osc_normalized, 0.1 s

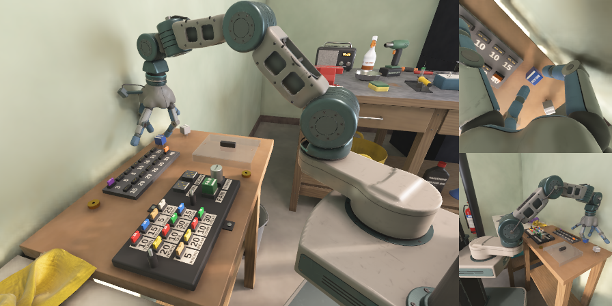R 713 150 60, 12 6 -99, 47 -88 0, 160, tips 0 -126 136, 30 0 157, 0 127 135, -30 0 157. Base. Camera 20 482 387, 63 -60 -50, -69 -72 -2

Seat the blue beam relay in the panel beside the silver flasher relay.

[-0.002, 0.002, -0.013, 0.000, 0.000, 0.000, -1.00, 0.000, 0.000, 0.000, 0.000, 0.000, 0.000, 0.000, 0.000, 0.000, 0.000, 0.000, 0.000, 0.000, 0.000, 0.000]
